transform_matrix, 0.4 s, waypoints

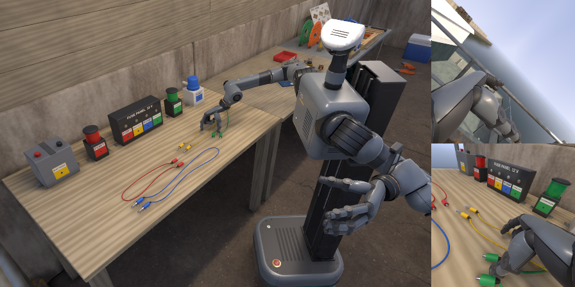R 489 -310 34, 11 40 -91, 94 -34 -4, 49, tips 17 2 124, 28 90 125, 6 44 75, -13 40 67. L 244 509 408, 97 -21 -10, -21 -98 -1, 96, tips 17 13 122, 29 -106 123, 6 -107 125, -18 -107 121. Base. Camera 512 928 898, -3 -79 -61, -100 4 0
right matrix: 0.326 0.940 0.105 0.489 0.852 -0.340 0.398 -0.310 0.409 -0.040 -0.912 0.034; gripper: 0.049; thumb: 0.017 0.002 0.124; index: 0.028 0.090 0.125; middle: 0.006 0.044 0.075; ring: -0.013 0.040 0.067
left matrix: 0.096 -0.212 0.973 0.244 -0.032 -0.977 -0.210 0.509 0.995 -0.011 -0.101 0.408; gripper: 0.096; thumb: 0.017 0.013 0.122; index: 0.029 -0.106 0.123; middle: 0.006 -0.107 0.125; ring: -0.018 -0.107 0.121
base: 0.000 0.000 0.000

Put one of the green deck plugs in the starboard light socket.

right matrix: 0.332 0.936 0.117 0.492 0.847 -0.351 0.400 -0.302 0.415 -0.033 -0.909 0.014; gripper: 0.048; thumb: 0.017 0.002 0.123
left matrix: 0.096 -0.212 0.973 0.243 -0.032 -0.977 -0.210 0.509 0.995 -0.011 -0.101 0.408
base: 0.000 0.000 -0.001
